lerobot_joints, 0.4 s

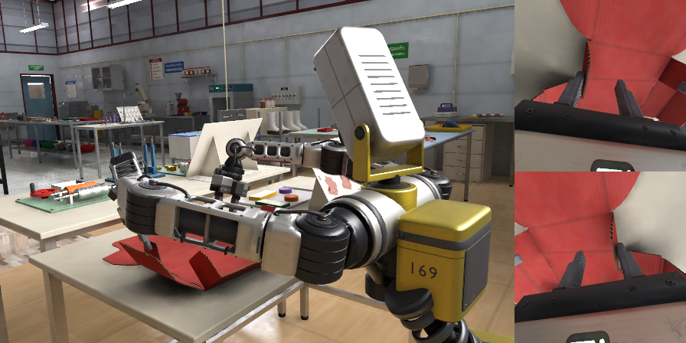R joints 101 14 -95 51 -65 83 -143, 580 -52 79, 0 33 -94, 0 -94 -33, 50. L joints 101 29 -95 55 -65 88 -154, 581 175 80, 0 -34 -94, -1 -94 34, 50. Torso joints 239. Base. Camera -320 743 432, 68 -71 -18, -73 -68 -3
{"right_j1.pos": 101.1, "right_j2.pos": 14.2, "right_j3.pos": -94.9, "right_j4.pos": 50.9, "right_j5.pos": -64.9, "right_j6.pos": 83.5, "right_j7.pos": -143.3, "right_grip.pos": 46, "left_j1.pos": 101.1, "left_j2.pos": 29.1, "left_j3.pos": -94.7, "left_j4.pos": 54.6, "left_j5.pos": -64.8, "left_j6.pos": 87.8, "left_j7.pos": -154.3, "left_grip.pos": 46, "t1.pos": 239.1, "forward.pos": 0.0, "left.pos": 0.0, "turn_left.pos": 0.0}

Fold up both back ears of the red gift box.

{"right_j1.pos": 98.3, "right_j2.pos": 9.5, "right_j3.pos": -93.2, "right_j4.pos": 48.4, "right_j5.pos": -64.2, "right_j6.pos": 79.3, "right_j7.pos": -141.9, "right_grip.pos": 45, "left_j1.pos": 99.4, "left_j2.pos": 26.1, "left_j3.pos": -95.4, "left_j4.pos": 55.8, "left_j5.pos": -61.3, "left_j6.pos": 82.3, "left_j7.pos": -151.5, "left_grip.pos": 46, "t1.pos": 238.7, "forward.pos": 0.1, "left.pos": 0.0, "turn_left.pos": 0.0}
